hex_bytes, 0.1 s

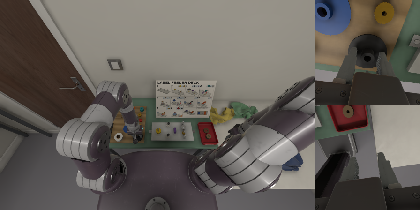R 403 641 211, 0 100 1, 100 0 1, 39. L -143 804 301, 0 100 0, 100 0 0, 40. Base. Head 0 55. Camera 1685, 0 82 57, 100 0 0

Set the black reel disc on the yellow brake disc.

80080080080080080096E7FF7FF80680080080093B800800800800800
